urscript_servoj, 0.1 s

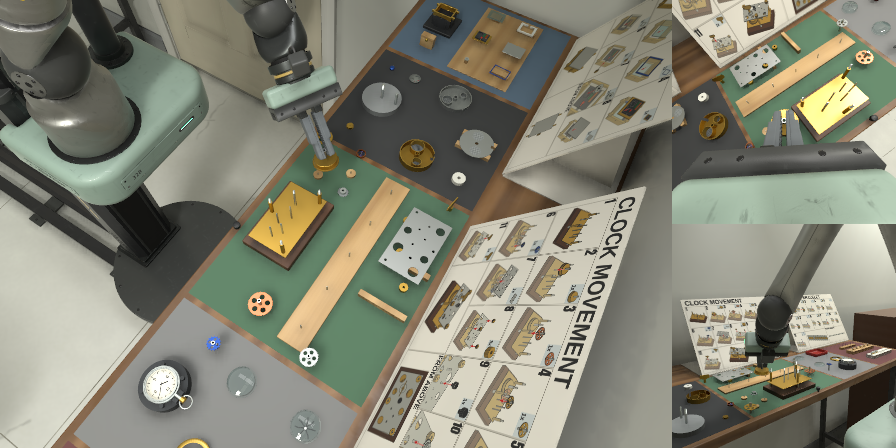R joints -18 17 23 136 -84 46 -36, 439 148 958, 61 -31 -73, -51 -86 -6, 6. Torso joints 516. Base. Camera 693 -234 1586, -23 39 -89, 85 53 1
servoj([-0.3189, 0.2996, 0.4076, 2.3805, -1.4727, 0.8024, -0.6272])
rq_move(242)
set_torso([0.516])
set_base([0.000, 0.000, 0.0000])

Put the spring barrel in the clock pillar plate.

servoj([-0.2256, 0.2023, 0.3799, 2.4014, -1.2930, 0.7520, -0.8212])
rq_move(255)
set_base([0.000, 0.000, 0.0001])
